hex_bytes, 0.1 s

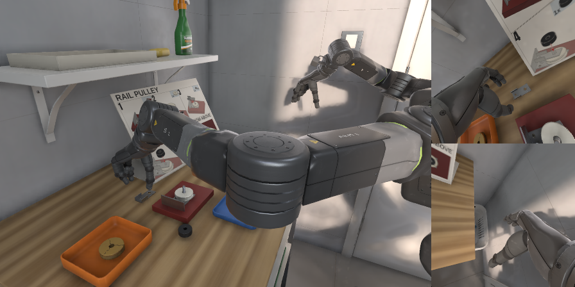R 365 235 992, 0 100 0, -52 0 86, 96, tips 15 -12 123, 21 106 124, 4 106 125, -13 107 122, -28 104 102. L -205 353 570, 0 100 0, 89 0 -46, 56, tips 15 -11 124, 24 -82 125, 7 -83 125, -10 -40 66, -22 -39 60. Base. Camera 419, 0 39 92, 100 0 0

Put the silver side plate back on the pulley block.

8008008008008008000008008008008008008008008008008008008008008008008008008008008008006B0800800800800800800800800800800800800800800800800800800
